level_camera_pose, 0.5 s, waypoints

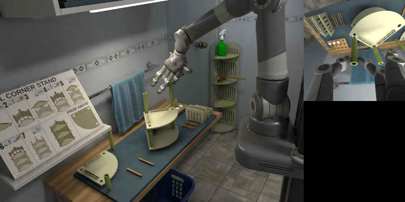R 59 466 1244, -27 90 33, -80 -1 -61, 17, tips 0 -23 176, 30 102 174, 0 18 177, -30 94 176. Base. Camera 802, -4 42 91, 100 9 0
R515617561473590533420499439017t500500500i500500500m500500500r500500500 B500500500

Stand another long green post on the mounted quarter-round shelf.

R515622561473590533420499439002t500505499i500506496m500493498r500500501
